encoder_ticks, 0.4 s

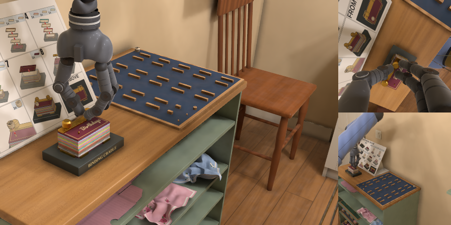R joints 121 5 -120 103 -57 24 -7, 696 122 894, 0 1 -100, -97 -23 0, 6, tips 0 -14 176, 15 19 178, -15 10 176. Torso joints 562. Camera 264 880 1346, 27 -84 -46, -94 -34 7
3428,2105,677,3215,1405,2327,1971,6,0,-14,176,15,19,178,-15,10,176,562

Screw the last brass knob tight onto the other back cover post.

3379,2127,739,3201,1322,2297,2483,0,0,-8,174,15,14,176,-15,10,176,562
